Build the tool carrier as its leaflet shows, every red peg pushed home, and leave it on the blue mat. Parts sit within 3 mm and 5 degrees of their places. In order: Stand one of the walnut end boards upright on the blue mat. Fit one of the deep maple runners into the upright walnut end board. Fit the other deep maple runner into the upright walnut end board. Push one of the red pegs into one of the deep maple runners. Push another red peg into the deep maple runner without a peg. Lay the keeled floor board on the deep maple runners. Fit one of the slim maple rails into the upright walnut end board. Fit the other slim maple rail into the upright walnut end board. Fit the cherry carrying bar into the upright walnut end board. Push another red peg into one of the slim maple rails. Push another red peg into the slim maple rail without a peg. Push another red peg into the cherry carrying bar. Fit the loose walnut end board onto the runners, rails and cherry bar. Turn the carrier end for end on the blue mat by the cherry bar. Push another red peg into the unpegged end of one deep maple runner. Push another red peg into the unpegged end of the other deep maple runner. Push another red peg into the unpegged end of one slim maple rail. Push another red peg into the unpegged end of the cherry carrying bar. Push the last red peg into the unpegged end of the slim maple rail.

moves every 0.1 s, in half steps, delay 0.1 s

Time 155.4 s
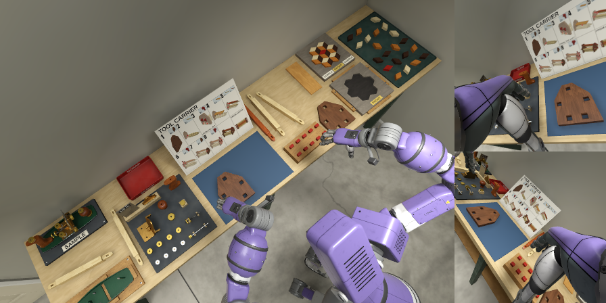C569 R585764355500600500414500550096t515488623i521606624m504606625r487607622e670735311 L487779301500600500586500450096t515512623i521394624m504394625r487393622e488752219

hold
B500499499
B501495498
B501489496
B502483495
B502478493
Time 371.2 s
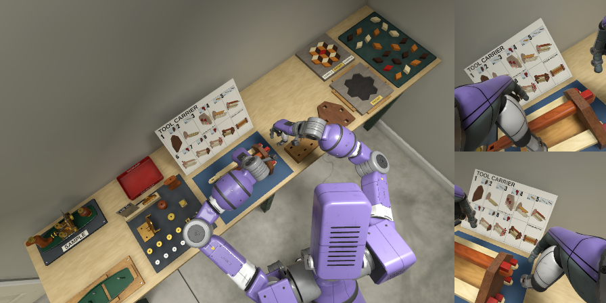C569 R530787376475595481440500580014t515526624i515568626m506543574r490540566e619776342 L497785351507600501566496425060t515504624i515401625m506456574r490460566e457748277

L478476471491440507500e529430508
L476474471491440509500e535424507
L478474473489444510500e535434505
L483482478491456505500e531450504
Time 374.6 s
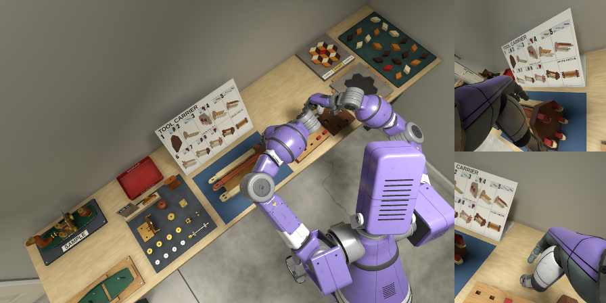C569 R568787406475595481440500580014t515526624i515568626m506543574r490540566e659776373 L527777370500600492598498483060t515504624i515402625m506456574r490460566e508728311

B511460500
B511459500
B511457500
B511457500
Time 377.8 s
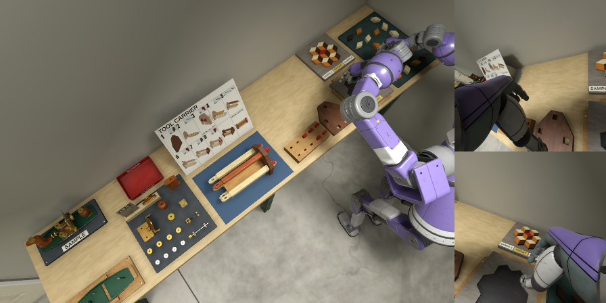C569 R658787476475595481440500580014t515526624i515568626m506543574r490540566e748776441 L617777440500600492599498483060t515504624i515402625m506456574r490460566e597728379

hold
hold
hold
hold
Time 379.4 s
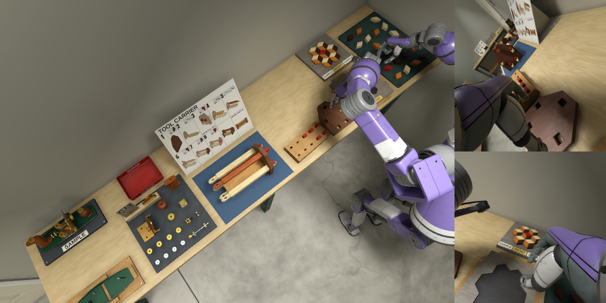C569 R659787477475595481440500580014t515526624i515568626m506543574r490540566e749776442 L611812433512598482586499552060t515504624i515402625m506456574r490460566e602741389

L495552495498488500500e503528510
L500530498
hold
hold
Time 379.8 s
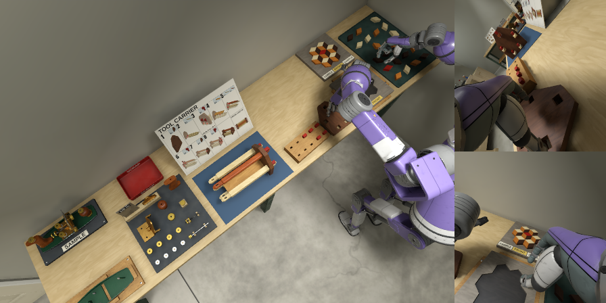C569 R659787477475595481440500580014t515526624i515568626m506543574r490540566e749776442 L610824432515597481578501562060t515504624i515402625m506456574r490460566e602748392

hold
hold
L496510488500502500500
L493520477498506500500
L493528477
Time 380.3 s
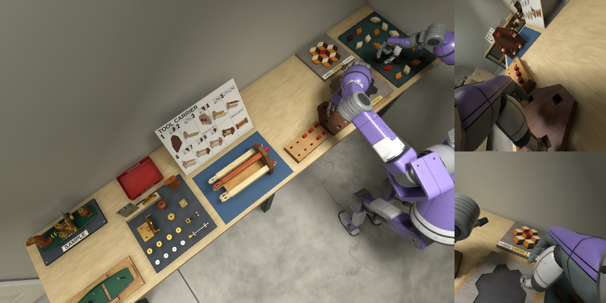C569 R660787477475595481440500580014t515526624i515568626m506543574r490540566e749776442 L610825431514597481579500562060t515504624i515402625m506456574r490460566e602748391

L496528486
L499528494
L500524498500502502500
hold
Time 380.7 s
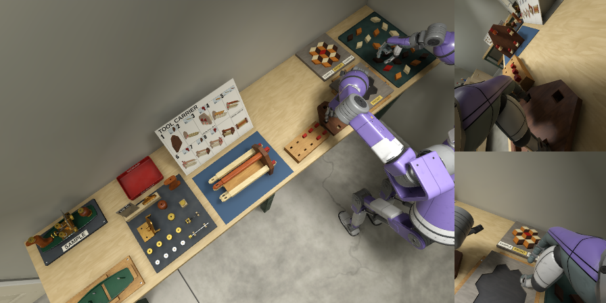C569 R659787477475595481440500580014t515526624i515568626m506543574r490540566e749776442 L609830428514597480580501560060t515504624i515402625m506456574r490460566e600751390

L500504500500500500500
L500500500
hold
Lt500495501i500503500
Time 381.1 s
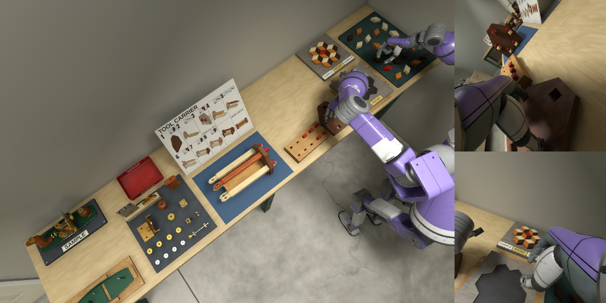C569 R659787477475595481440500580014t515526624i515568626m506543574r490540566e749776442 L609832428513597480580501560060t515504624i515402625m506456574r490460566e600752391

Lt500493500i500505500
Li500505500
Lt500494501i500506501
Lt501481502i501520502m500500497r500500498
Lt501467499i502533500r500500497
Lt501463497i502537498m500500497r500500497
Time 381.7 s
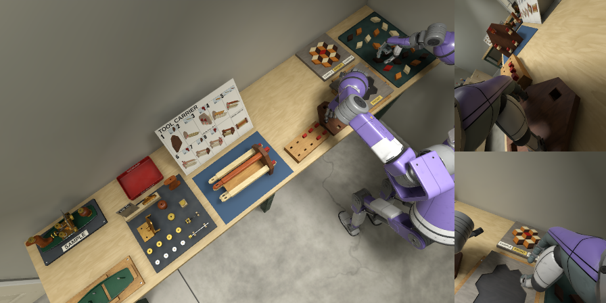C569 R659787477475595481440500580014t515526624i515568626m506543574r490540566e749776442 L609832428513597480580501560055t515501625i515405625m506456573r490460566e600752391

Lt501463497m500500497r500500497
Lm500500497r500500497
Lt502464497m500500497r500500497
Lm500500497r500500497
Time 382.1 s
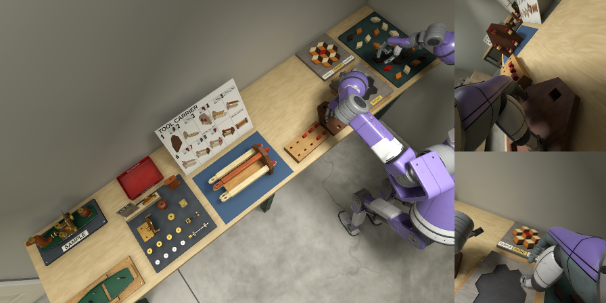C569 R659787477475595481440500580014t515526624i515568626m506543574r490540566e749776442 L609832428513597480580501560053t515499625i515406626m506456569r490460561e600752391

L500496500
L500480500m500500497r500499497
L500458498
L495436495502504502500t501464497m501500497
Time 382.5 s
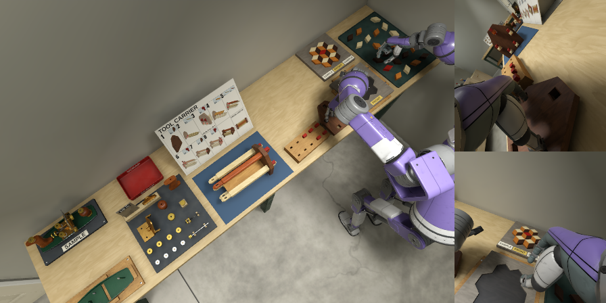C569 R659787477475595481440500580014t515526624i515568626m506543574r490540566e749776442 L609831428513597480580501560053t515499625i514406626m506456566r490460558e600751390

L488422488507510505500m500499498r500499499e482442470
L472412474518522510500e466424446
L458406457524532513500e450418416
L448400447530538514500r499499499e440426391
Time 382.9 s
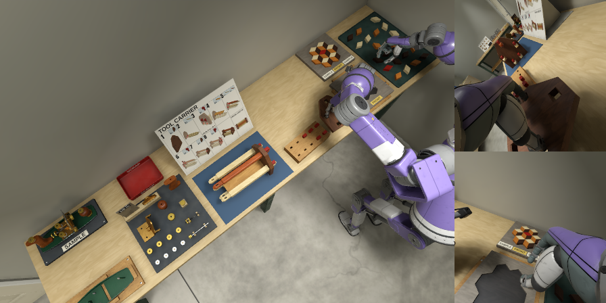C569 R660787477475595481440500580014t515526624i515568626m506543574r490540566e749776442 L605814424507599487586501550054t515499625i514406626m506455563r490458556e595740384

L448404445532538514500e442440377
L448402445534540511500e436472360
L448404447532540510500e430516350
L446404445533540507500e434556344
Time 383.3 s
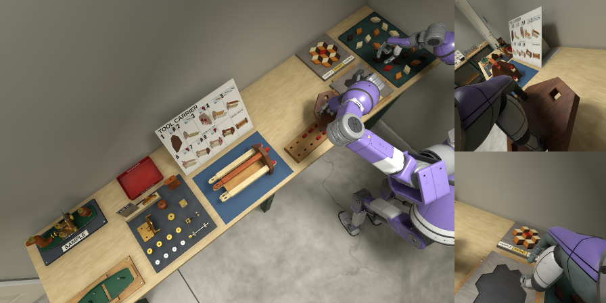C569 R660787477475595481440500580014t515526624i515568626m506543574r490540566e749776442 L593793414497599511597500524054t515499625i514406626m506455563r489457555e582728358

L444406445535538505500e450576343
L444408447535536503500e467588351
L449418453531534502500e486586373
L458436461524526501500
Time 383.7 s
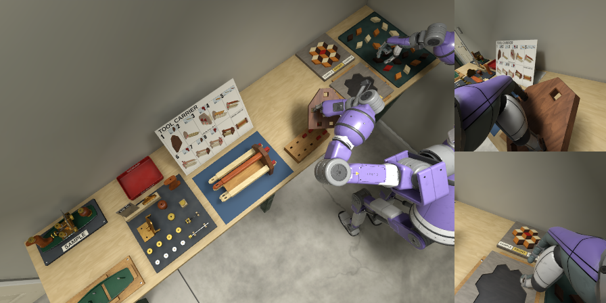C569 R659787477475595481440500580014t515526624i515568626m506543574r490540566e749776442 L582774404500594535600501497054t515499625i514406626m506455563r489457555e571742326

L468452472518520499500
L484472486
hold
L500498500500500500500
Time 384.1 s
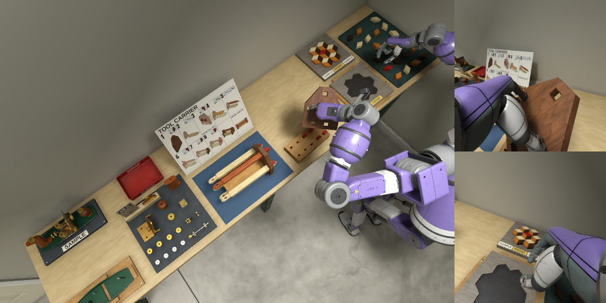C569 R659787477475595481440500580014t515526624i515568626m506543574r490540566e749776442 L577765399505589544599501485054t515499625i514406626m506455563r489457555e572752310

hold
L500500500
hold
Lt501464497i504537498 B500502500
B499505500
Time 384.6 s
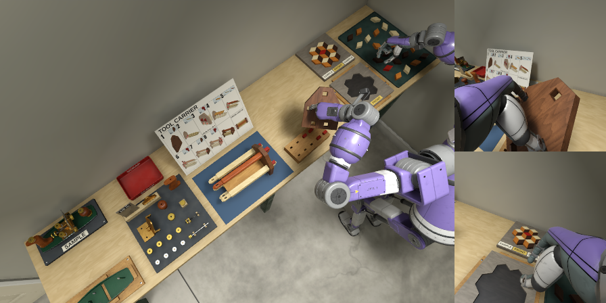C569 R659787477475595481440500580014t515526624i515568626m506543574r490540566e749776442 L577766400505589544599501485054t515499625i514406626m506455563r489457555e572752310

B499508500
B498511500
B498515500
B498518500
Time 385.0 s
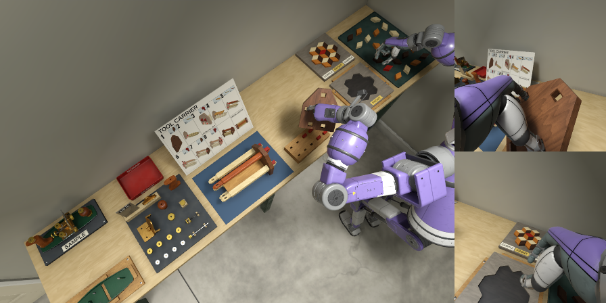C569 R656787475475595481440500580014t515526624i515568626m506543574r490540566e746776440 L574766398505590544599501485054t513499625i517406626m506455563r489457555e569752309

B498521501
Lt504464497i501537497 B497524501
B496527500
B496529500
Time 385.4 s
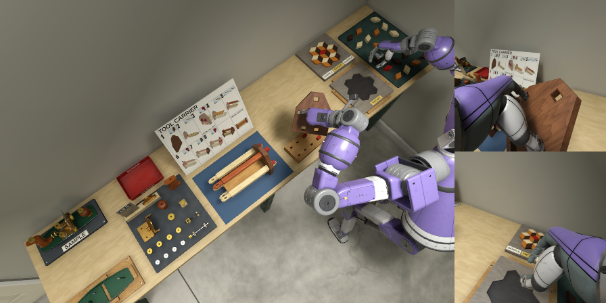C569 R648787470475595481440500580014t515526624i515568626m506543574r490540566e739776436 L566766393505590544599501486054t513499625i516406626m506455563r489457555e562752304

B496531500
B496533501
Lt504464497i501537497 B495535501
B495538501
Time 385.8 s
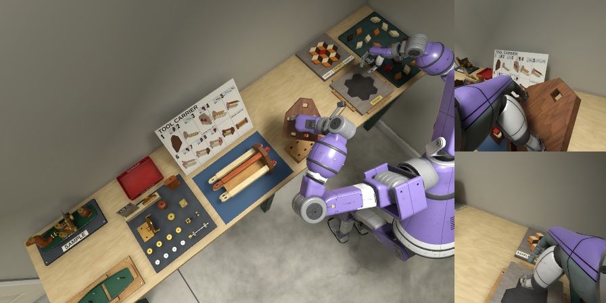C569 R637787464475595481440500580014t515526624i515568626m506543574r490540566e728776430 L554766386505590544599501486054t514499625i516406626m506455563r489457555e551752298

B495538500
B495540500
B495541500
B495540501
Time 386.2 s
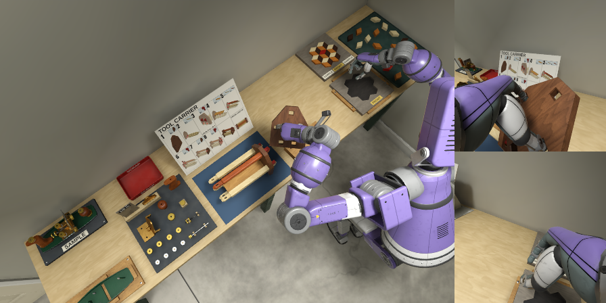C569 R622787455475595481440500580014t515526624i515568626m506543574r490540566e714776422 L540766378505589544599501486054t515500625i514406626m506455563r489457555e537752289

B494541501
B494541501
B495542500
B495541500
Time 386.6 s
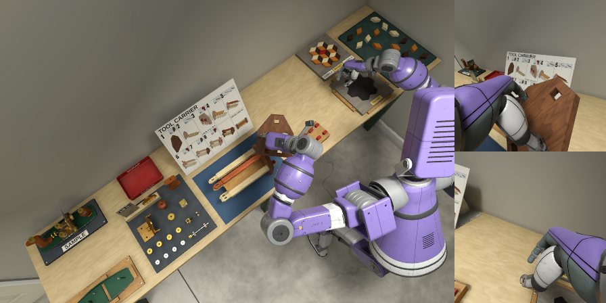C569 R607787446475595481440500580014t515526624i515568626m506543574r490540566e699776413 L525766369505589544599501486054t515500625i514406626m506455563r489457555e522752280

B495540500
L502498500 B495538501
B495537501
B495535501
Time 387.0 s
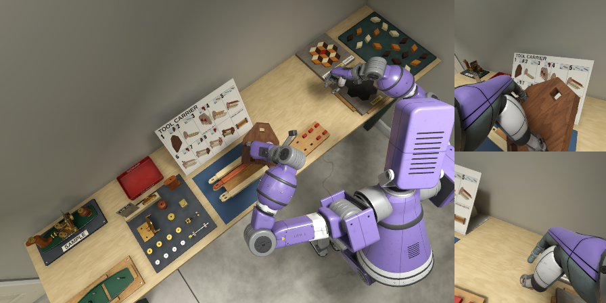C569 R593787438475595481440500580014t515526624i515568626m506543574r490540566e684776405 L511766360505589544599501486054t515500625i514406626m506455563r489457555e508752272

B496534500
B496532500
B496529500
B496526500
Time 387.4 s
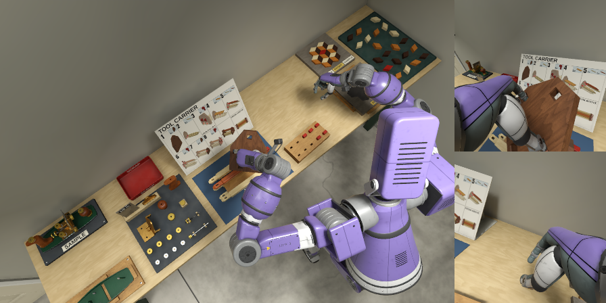C569 R582787431475595481440500580014t515526624i515568626m506543574r490540566e672776397 L500766354505589544599501486054t515500625i514406626m506455563r489457555e495752264

B497523500
Lt501464497 B498521501
B498517501
B498514500
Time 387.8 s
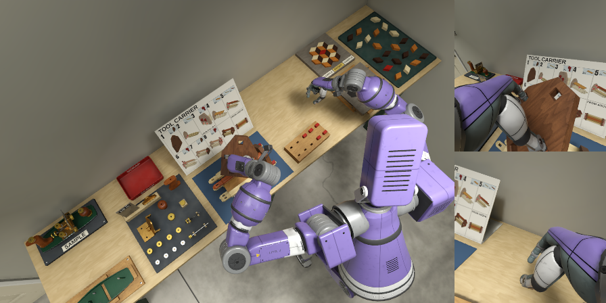C569 R573787426475595481440500580014t515526624i515568626m506543574r490540566e663776392 L491766348505589544599501486054t515500625i514406626m506455563r489457555e487752259

B498511500
B499508500
B500505500
hold
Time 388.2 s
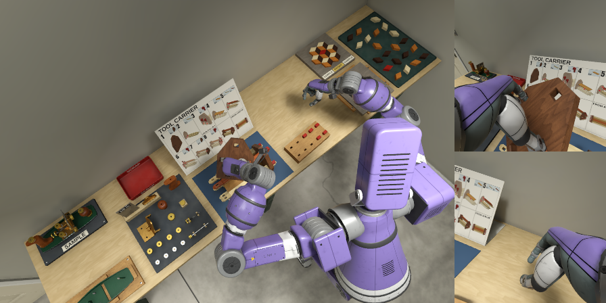C569 R569787424475595481439500580014t515526624i515568626m506543574r490540566e659776390 L487766346505589544599501486054t515499625i514406626m506455563r489457555e483752256

hold
hold
hold
hold
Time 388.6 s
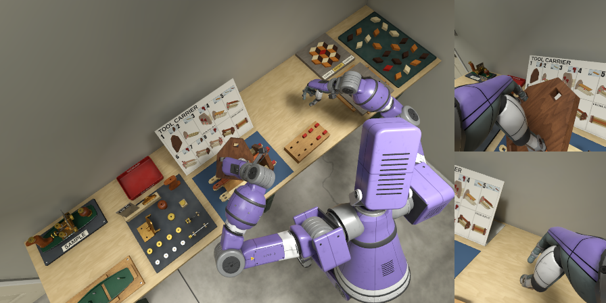C569 R568787424475595481439500580014t515526624i515568626m506543574r490540566e658776390 L487766346505589544599501486054t515499625i514406626m506455563r489457555e482752256

hold
Rt499497501i500505501m500500504
Rt499486502i501516502m499502518
Rt500473501i504527501m498521540
Rt500468498i504529497m497547545
Rt501475497i506521496m501553530
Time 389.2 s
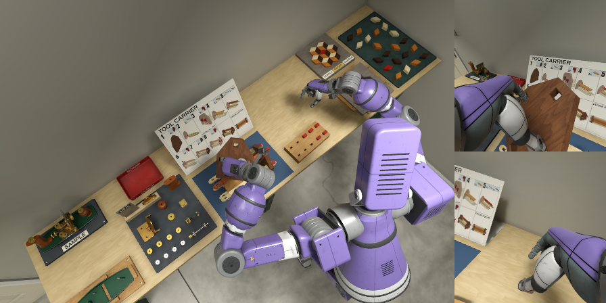C569 R568787424475595481439500580038t515512626i517585628m505546596r490540566e658776390 L487766346505589544599501486054t515499625i514406626m506455563r489457555e482752256

Ri505511497m502541510
Rt500495499m502522500
hold
R500500498t500502501i501495502m500498500 L498500498
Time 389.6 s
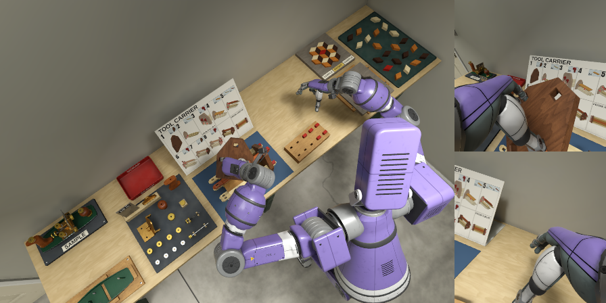C569 R568787424475595481439500580096t515488623i523605624m506603626r490540566e658776390 L487766346505589544599501486054t515499625i514406626m506455563r489457555e482752256

R492500485504492497500t500508501i500488501m500490500 L482502486506508497500
R481500468507480493500t500512501i500485501m500488500 L462506471514516496500
R466498444512468488500t500514501m500488500 L436514448523526493500e541578387
R455498428518460485500i500491500m500488500 L416522431529534492500t500464497e564588370
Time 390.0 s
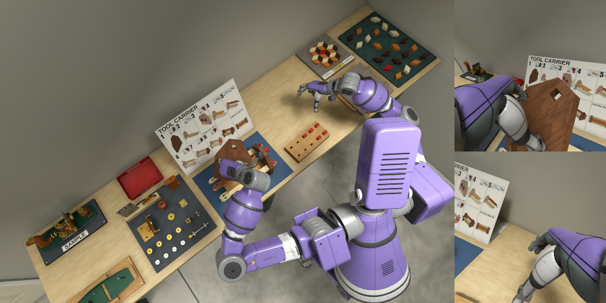C569 R567787421478596481435500576086t515494624i523593626m506596625r490540566e657776390 L483766344509588547598500481054t515499625i514406626m506455563r489457555e484757250

R448498414522452483500i500489500m500488500 L408536418535540489500e583584373
R447500411522450483500t500503498i500489500m500488500 L411552416536542485500e583566397
R449496410522448485500t500508499i500489500m500488500 L419568425538542483500e564552436
R449500412522448487500t500511500i500495500m500495500 L428588435534540481500e536538471
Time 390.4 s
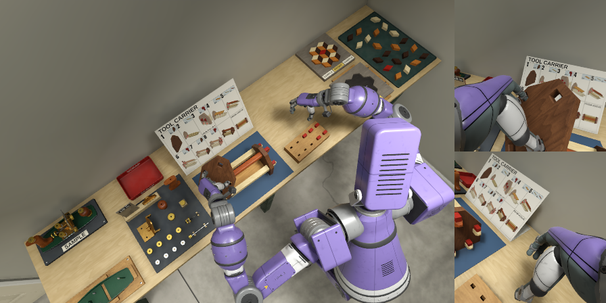C569 R557787405494599491414499551061t515505625i523580626m506581625r490540566e648773391 L467773329531574560589499455054t512499625i514406626m506455563r489457555e498773226

R449500410525448490500t500512500i500495500m500495500 L443604452532538481500t504464497e512526496
R449500408527448492500t500502500m500498500 L453618464529538480500e487516520
R451500410528450496500t500510498i500492498m500492498r500500499 L465616479525536478500e467508541
R453502414526452498500t500502500i500499500m500499500r500500501 L474608489520532481500e452500559
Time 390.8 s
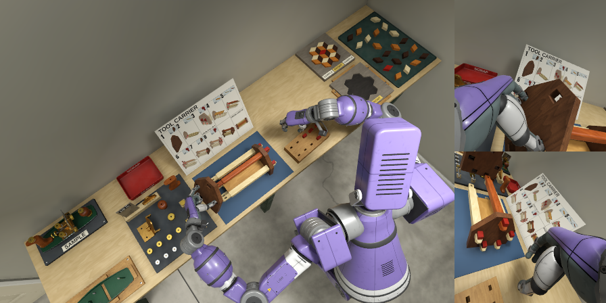C569 R548787389502600506402500520043t515516624i523574626m506574625r490540566e637770391 L456790319555555563575500434054t512499625i514406626m506455563r489457555e502779224

R455504411524450501500t500504500 L481588495514522488500e459494554
R455504411527450504500t500509499i500497500m500497499r500500499 L490568497507512493500
R455508409527448506500t500501500i500501500m500501500r500500499 L496540499
R457512411525450509500 L500514500500500500500
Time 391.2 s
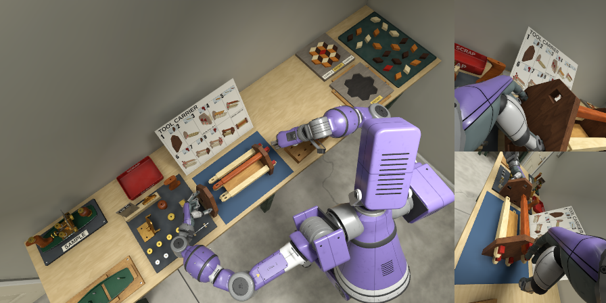C569 R538788371497597526401501485036t515520624i523572625m506572625r490540566e626769389 L452811316573540556561501421054t512499625i514406626m506455563r489457555e493779235

R458516415524452511500r500500501 Lt505464497
R459520423521454509500 L502500500500500500500
R465528454515466506500
R474536488509482505500
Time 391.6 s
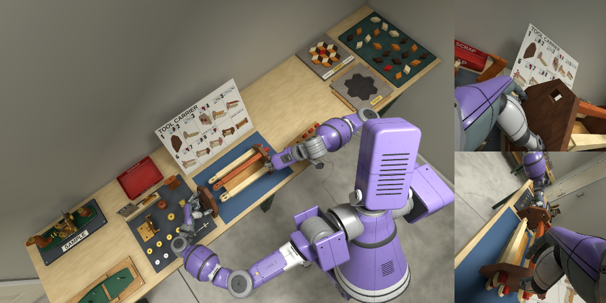C569 R527791352477589540415502448036t515521624i523572625m506572625r490540566e616770385 L452814316573539556560501420054t514500625i514406626m506455563r489457555e493780236

R486528504 L500498500
R497514505
hold
hold
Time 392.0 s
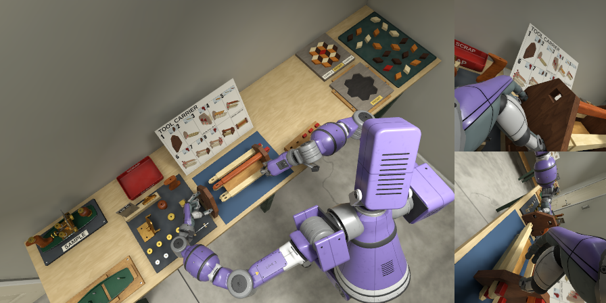C569 R524796350472586542419502441036t515521624i523572625m506572625r490540566e614774384 L452814316573539556560501420054t514500625i514406626m506455563r489457555e493780236

hold
hold
hold
R502498498
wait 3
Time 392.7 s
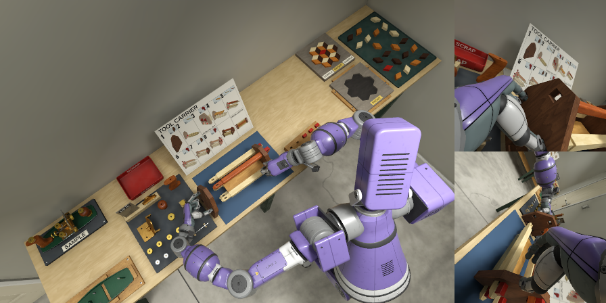C569 R524796350472587542419502441036t515521624i523572625m506572625r490540566e615774384 L452814316574539556560501420054t514500625i514406626m506455563r489457555e493780236

R498510516 L503500508
R496520531 L504500516502500498500
R497528535500502500500 L507500519502502498500e495490507
R494526529 L506498517e491484507
R493526521 L506498511e493490505
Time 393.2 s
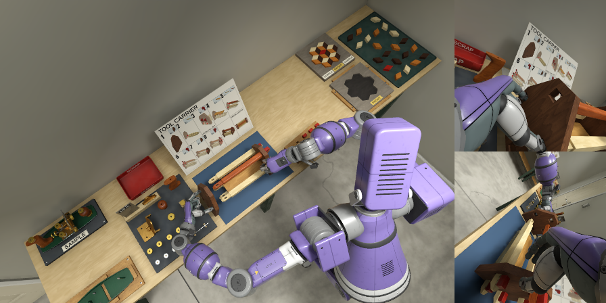C569 R523798354472587542419502441036t515521624i523572625m506572625r490540566e617776385 L453814318574538556560501420054t514500625i514406626m506455563r489457555e492779237

R494522513 L503500506502500498500e498496502
R497516506 L503500504
L500498502
hold
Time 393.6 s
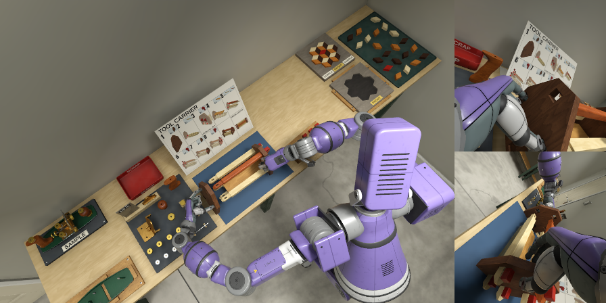C569 R522803358473587542419502442036t515521624i523572625m506572625r490540566e618778385 L454814321575537555559501419054t514500625i514406626m506455563r489457555e491778237

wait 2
Rt501506500i498493500m498493500
Rt501515500i499490499m498490498
Rt502522496i499487496m499487495
Rt503523495i499487496m500487495
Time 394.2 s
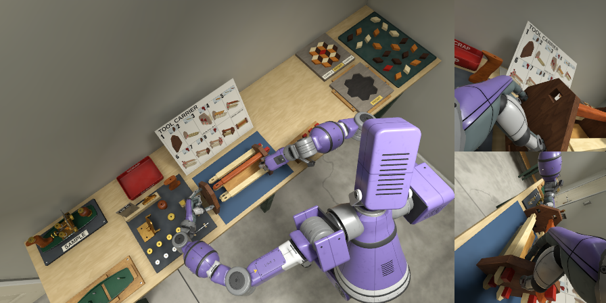C569 R522804358472586542419502442024t516527624i522566625m504566625r490540566e618778385 L454814321575537555559501419054t514500625i514406626m506455563r489457555e491777237

Rt504526491i499487495m501488494
Rt503528489i499487495m501488494
Rt503529488
Rm500488494
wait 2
R500504498
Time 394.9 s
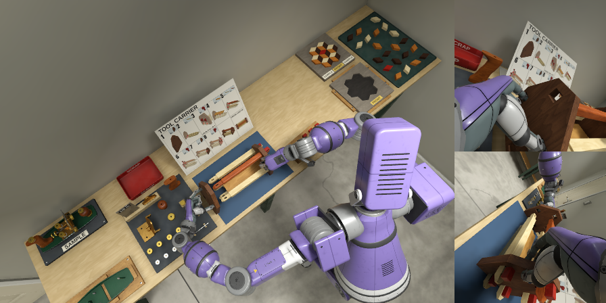C569 R522804358473586542419503442013t517533624i523562624m504562623r490540566e618778385 L454814321575537555559501419054t514500625i514406626m506455563r489457555e491777237

R500508500498500502500
R502510502
R505512503
R507512505498500500500
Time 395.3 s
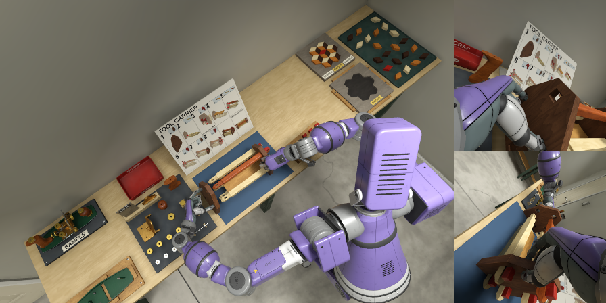C569 R522804358471586542419501442013t516534624i523562624m504562622r490540566e619779385 L454814321575537555559501419054t514500625i514406626m506455563r489457555e491777237

R509512507
R507514505498500500500
R505512503
hold
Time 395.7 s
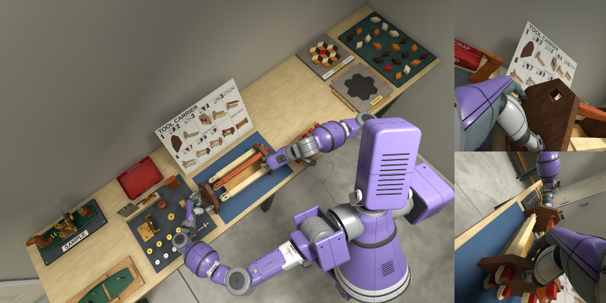C569 R523804359470586541419499442013t516534624i522562624m504562622r490540566e620780385 L454814320575537555559501419054t514500625i514406626m506455563r489457555e491777237

hold
L509502505
L515502508
L516502510
L514502510
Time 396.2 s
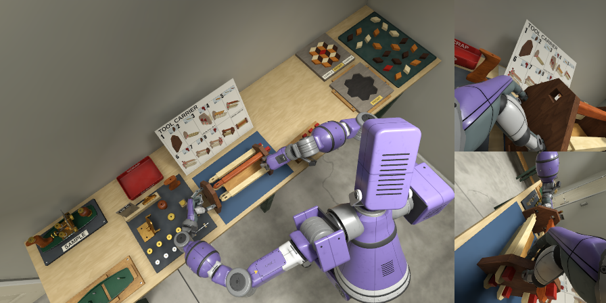C569 R523804359470586541419499442013t516534624i522562624m504562622r490540566e620780385 L456814322575537555559501419054t514500625i514406626m506455563r489457555e492778237

L511502509
L511500509
L511500509
L511500509t502464497
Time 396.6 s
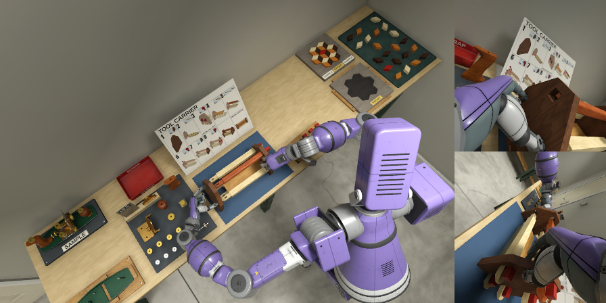C569 R523804359470586541419499442013t516534624i522562624m504562622r490540566e620780385 L458815323575537555559501419054t514500625i514406626m506455563r489457555e493778236

hold
hold
hold
L495498497
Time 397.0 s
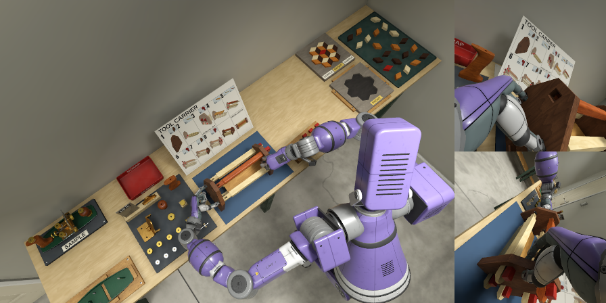C569 R523804359470586541419499442013t516534624i522562624m504562622r490540566e620780385 L459815324575537555559501419054t514499625i514406626m506455563r489457555e493779235

L489498493
L484496490
L484498490
L486498490
